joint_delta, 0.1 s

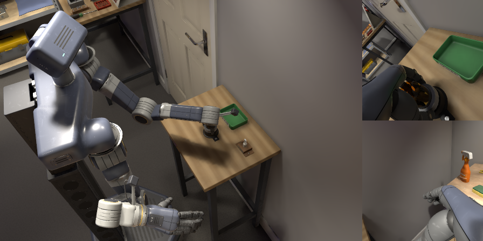R joints 84 12 21 135 71 -115 16, 245 -414 250, 66 33 -68, 56 -81 15, 96, tips 15 -12 123, 21 106 124, 4 106 125, -13 107 122, -28 104 102. L joints -36 48 -8 52 -29 -115 109, 511 -2 46, 1 0 -100, -22 -98 0, 50, tips 15 -16 124, 22 -81 126, 4 -81 126, -12 -75 122, -28 -77 109. Torso joints 630. Base. Camera 171 -856 1197, 15 63 -76, 93 -35 -10

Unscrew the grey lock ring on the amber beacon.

R501501501501502498502500 L444556671403393491586485t504460487i498524495m501515497r500500500l500500500 B500500500
